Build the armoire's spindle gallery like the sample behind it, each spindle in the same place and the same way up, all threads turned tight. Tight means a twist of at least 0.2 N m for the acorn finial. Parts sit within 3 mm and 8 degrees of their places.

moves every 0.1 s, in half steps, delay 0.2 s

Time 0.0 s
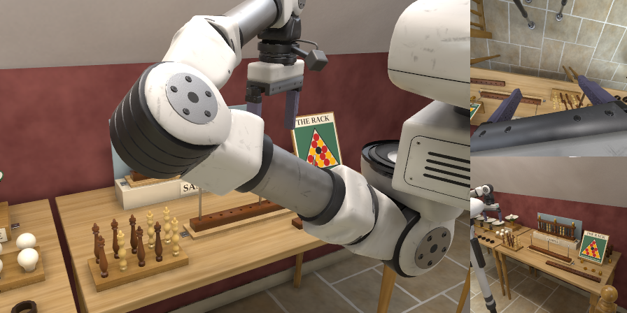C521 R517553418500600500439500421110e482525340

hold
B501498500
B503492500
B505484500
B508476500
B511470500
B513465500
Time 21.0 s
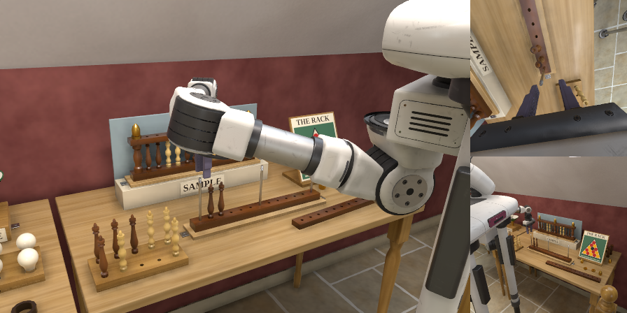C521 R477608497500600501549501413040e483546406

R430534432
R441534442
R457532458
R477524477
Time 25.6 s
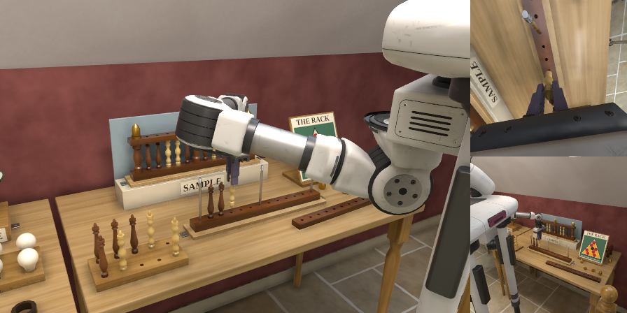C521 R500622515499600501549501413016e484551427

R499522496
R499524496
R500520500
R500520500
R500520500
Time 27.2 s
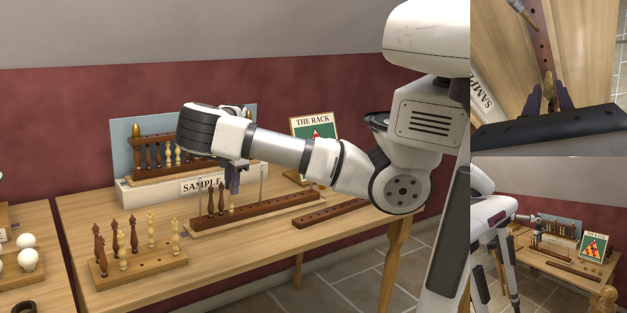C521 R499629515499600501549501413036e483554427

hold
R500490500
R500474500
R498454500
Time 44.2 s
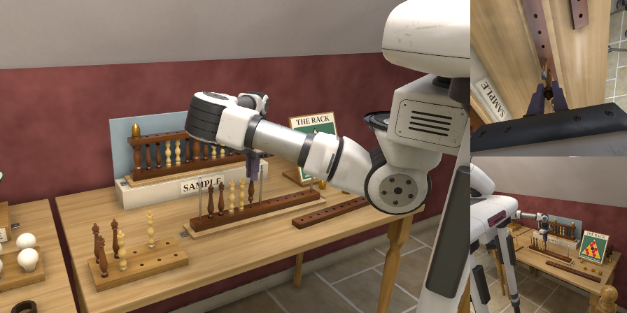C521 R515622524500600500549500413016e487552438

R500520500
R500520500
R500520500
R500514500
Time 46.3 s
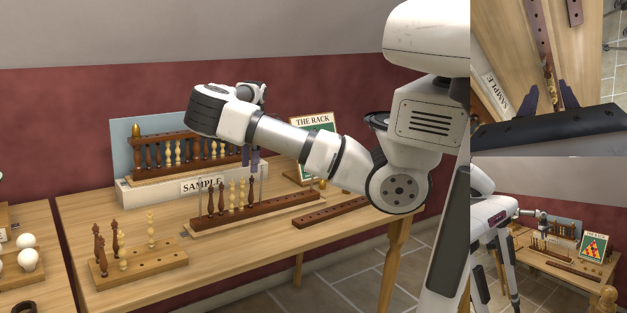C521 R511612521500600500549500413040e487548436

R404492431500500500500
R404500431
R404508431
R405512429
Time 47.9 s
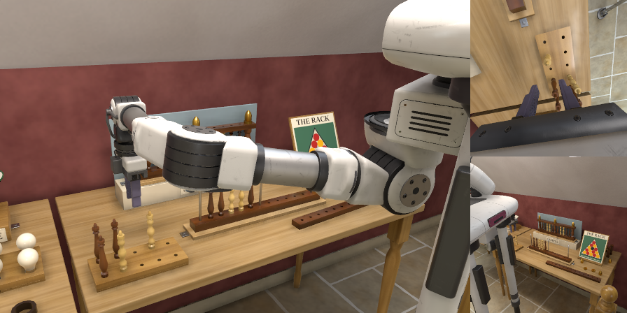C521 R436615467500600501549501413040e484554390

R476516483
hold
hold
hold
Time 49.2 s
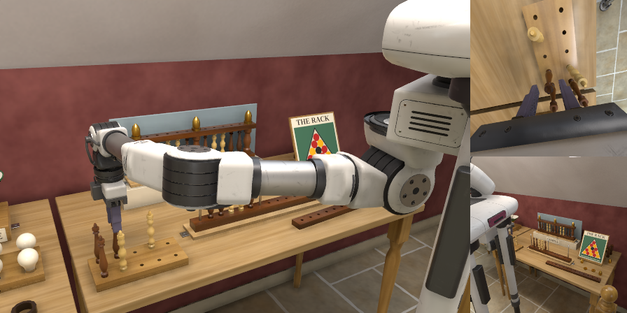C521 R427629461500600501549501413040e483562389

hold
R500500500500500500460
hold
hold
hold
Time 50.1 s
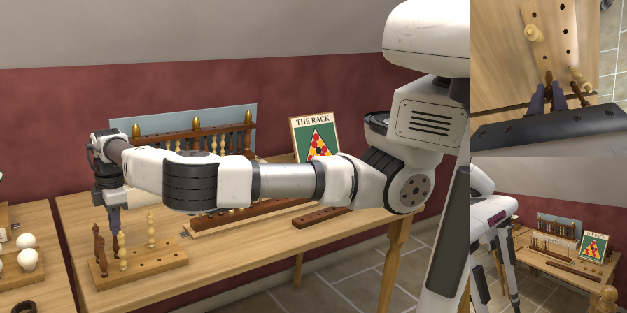C521 R427632461499600501549501413016e482564389

R502456500
R508426503
R518406504
R533398506
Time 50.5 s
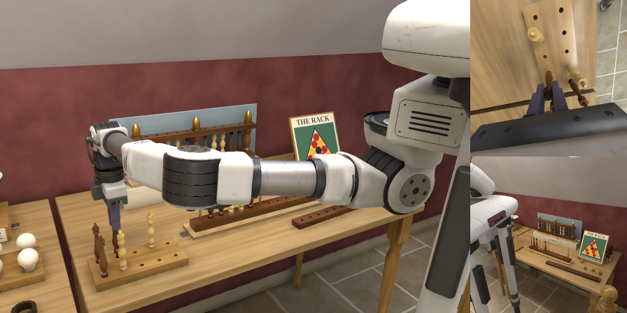C521 R427626461499600501549501413016e483562389

R549402511
R566410519500500498500
R577422528
R584438539
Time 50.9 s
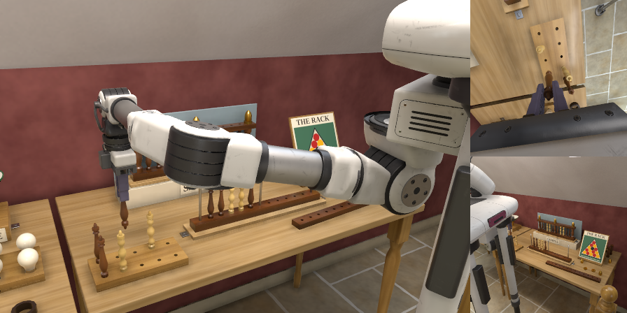C521 R435606462499600501549501413016e485551387

R586450550498500498500
R589460558
R590466564
R590472566
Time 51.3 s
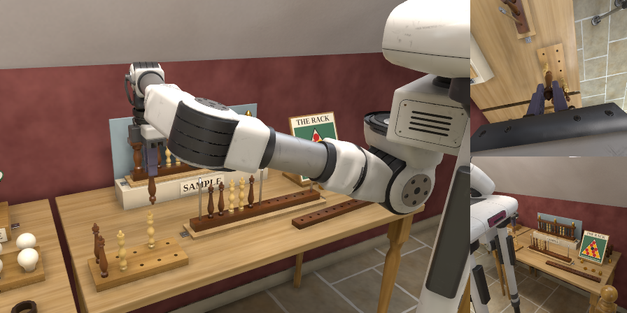C521 R452594471500600500549500413016e487543387

R588476568
R588478570
R589482572
R589482572e492504563
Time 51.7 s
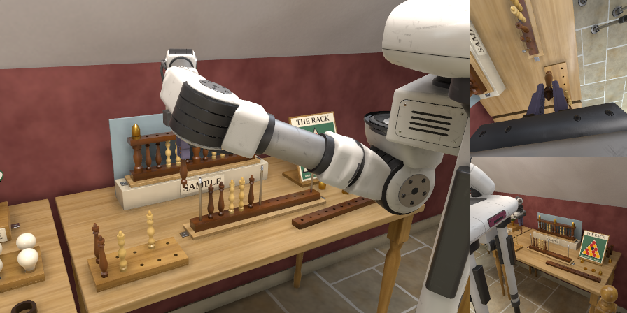C521 R470588484500600500549500413016e487538394

R587482572e491512567
R588484570e498500572
R588484570
R587486572
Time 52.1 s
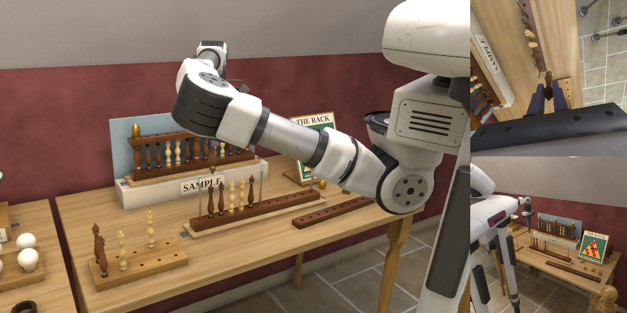C521 R488585498501600500549500413016e486537407

R587488572
R587494572
R589498572e514516591
R587508572e516526593
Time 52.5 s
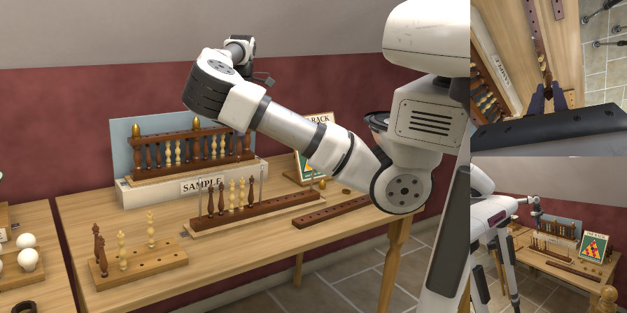C521 R506582512501600500549499413016e488534422

R583526572
R569554560502500502500
R556578546
R536598529
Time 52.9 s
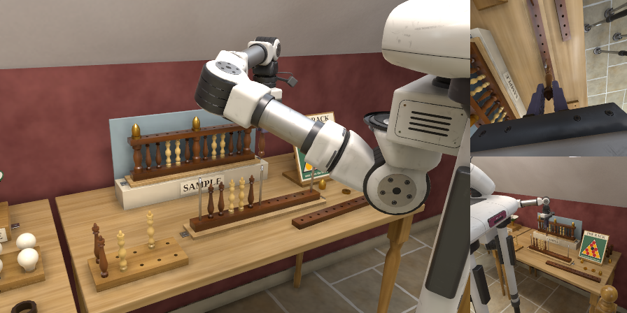C521 R524585527501600500549499413016e492537440

R520608517
R507612505
R504608501
R500588498
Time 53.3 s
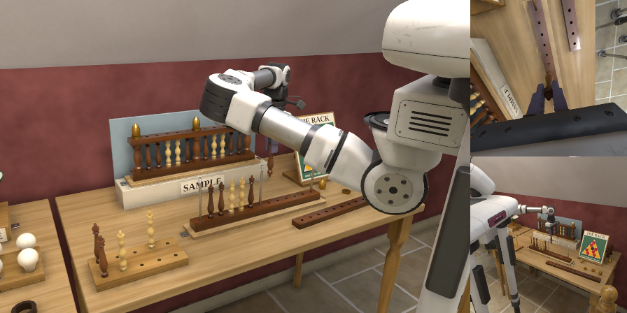C521 R530605532500600500549500413016e494545449

R500562500
R500532500
hold
hold
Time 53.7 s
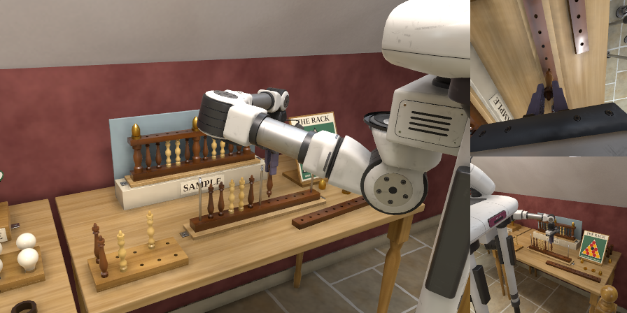C521 R530621532500600500549500413016e492553450

hold
R500510498
R501520496
R501524496
R500518500
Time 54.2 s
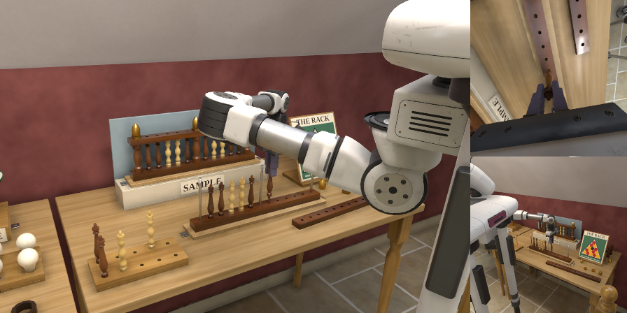C521 R531622532500600501549501413016e492554451

R500518500
R500520500
R500516498
hold
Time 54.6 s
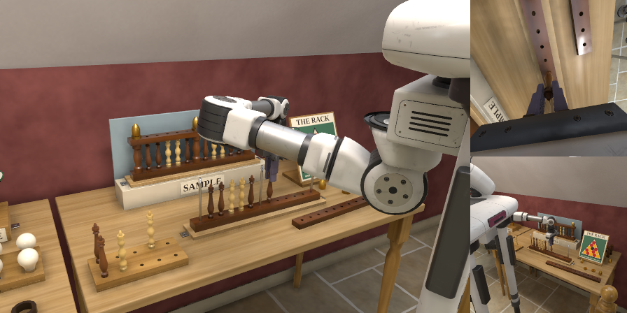C521 R531627532500600501549501413016e492556451

hold
R500500500500500500524
hold
hold
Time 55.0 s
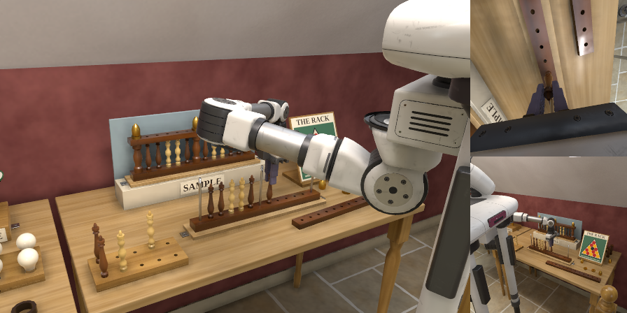C521 R531629532500600501549501413016e492557451

hold
hold
hold
R500498500
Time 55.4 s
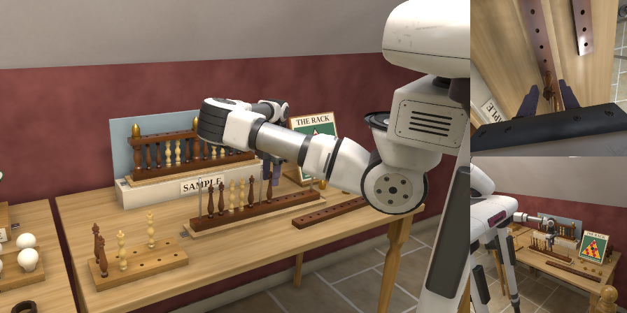C521 R531629532500600501549501413040e492557451

R500482500
R500460500
R498440500
R492432497
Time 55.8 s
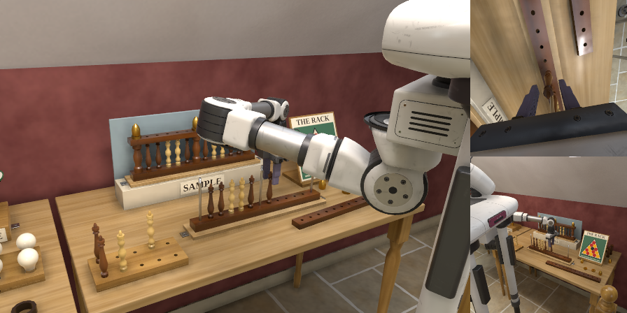C521 R531626532500600501549501413040e492556451

R468430480
R443438458
R421454441
R412470436
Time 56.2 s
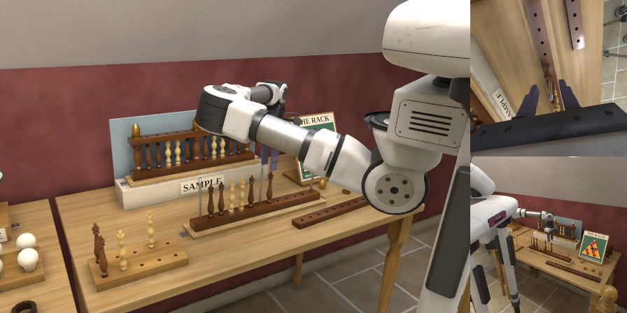C521 R527613529500600501549501413040e491550447

R408484433
R408492431
R406498431
R406500431
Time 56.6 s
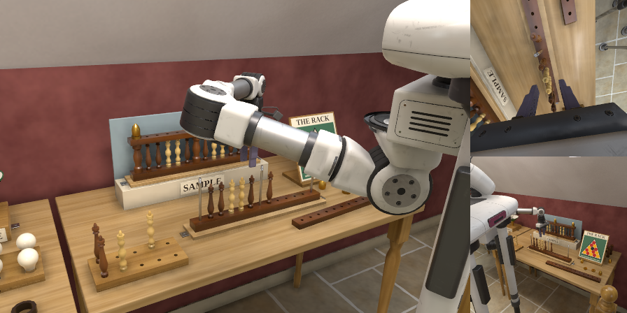C521 R509607516500600501549501413040e486547431

R406502431
R406500431
R406500433
R406502433
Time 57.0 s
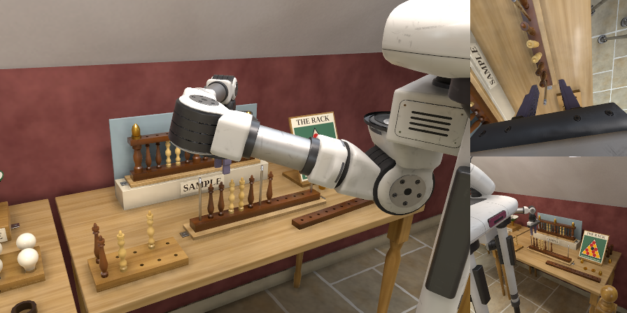C521 R490607502500600501549501413040e483548414

R406504431
R406506431
R408510431
R408516433
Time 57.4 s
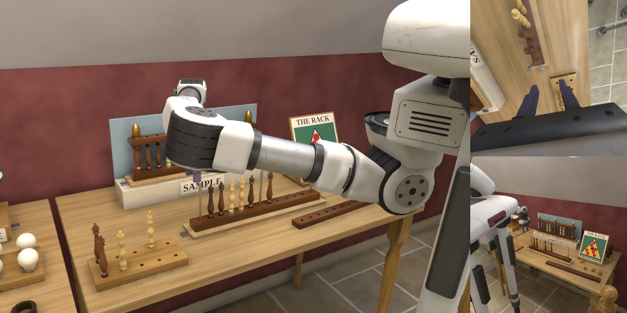C521 R471608489500600501549501413040e483549400

R412528436
R419538441
R443546458
R469544478
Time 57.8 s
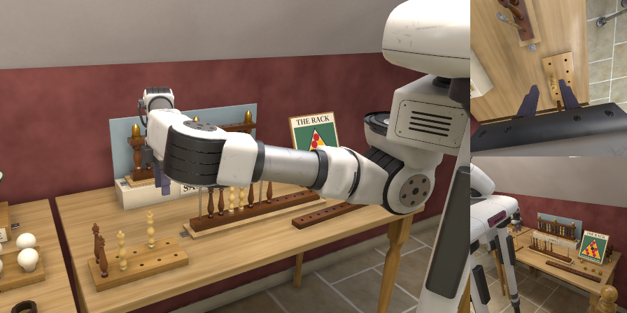C521 R452612476500600501549501413040e484553391

R489530492
R498512498500500500500
hold
hold
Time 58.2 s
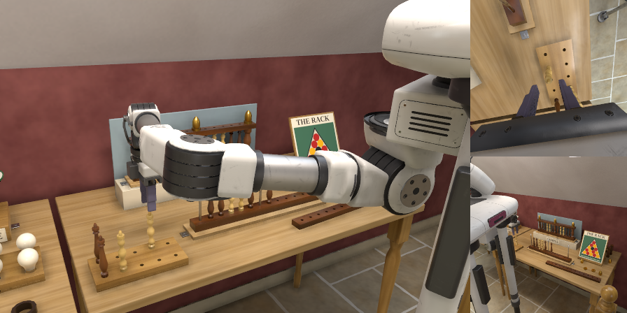C521 R446619471500600501549501413040e483557388

hold
R500512500
R500528500
R502544500
R502552502
R502548502
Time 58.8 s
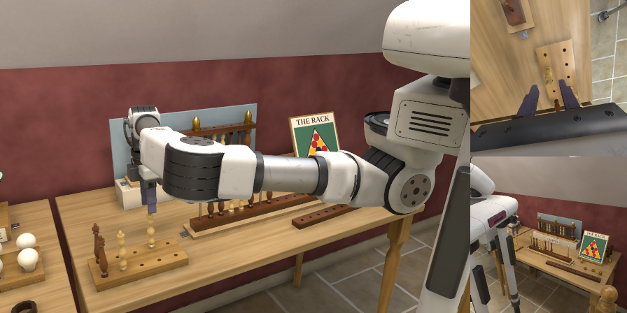C521 R446621471500600501549501413040e483558388

R502538500
R500522500
hold
hold
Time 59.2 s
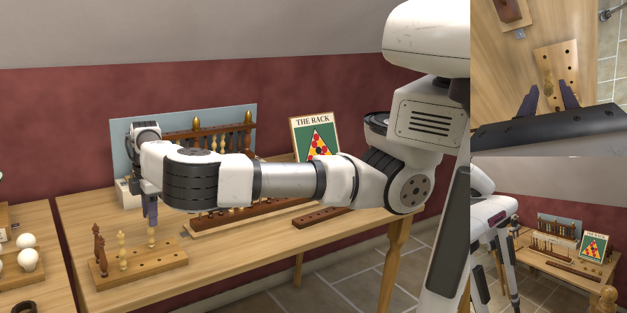C521 R447631471500600501549501413040e483563388

R502498500500500500460
hold
hold
hold
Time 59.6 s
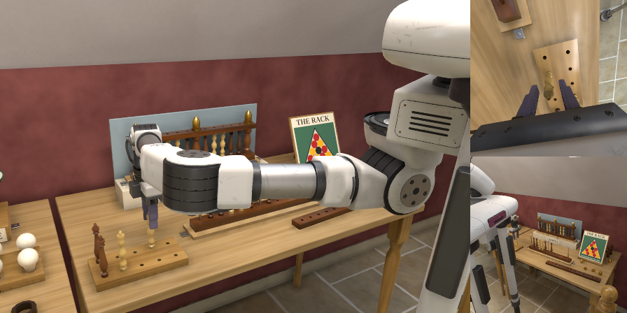C521 R447632471500600501549501413040e483564388

hold
hold
R498498500
R498480500
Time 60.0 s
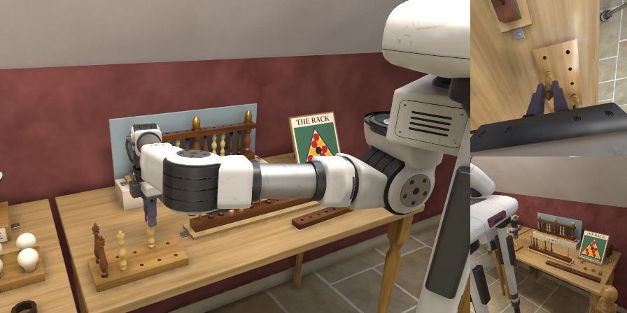C521 R447631471500600501549501413016e483563388

R502458500
R511430508
R522412517
R540408532
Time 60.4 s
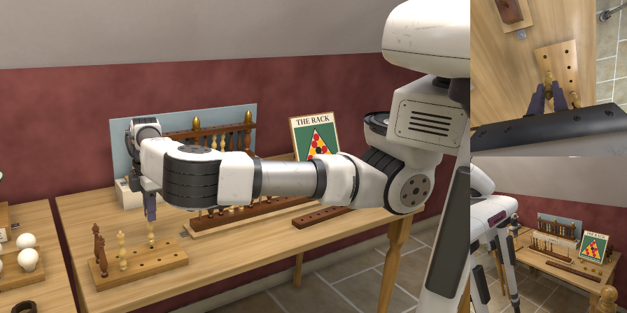C521 R447626472500600501549501413016e483561388

R557416542
R572430552
R579440557
R583450561
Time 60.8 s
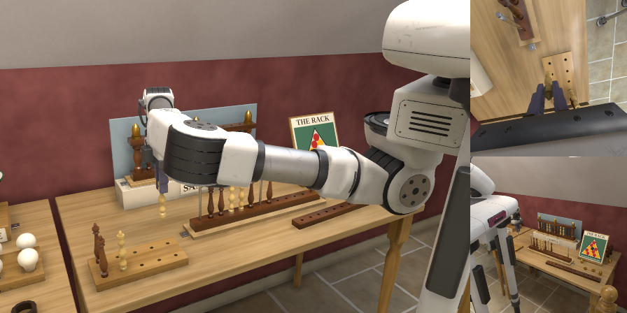C521 R456608478500600501549501413016e484552391

R585458562
R588464564
R588468564
R588470564
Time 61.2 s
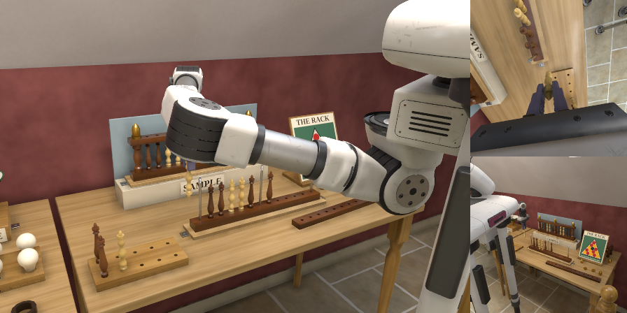C521 R473599490500600501549501413016e484545399

R588470564
R588470564
R588470566
R588470566
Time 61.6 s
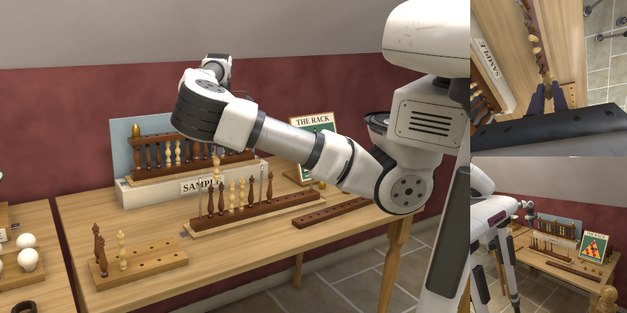C521 R491592503500600501549501413016e485541411

R590472564
R590476564
R590482566
R590496566e527500584
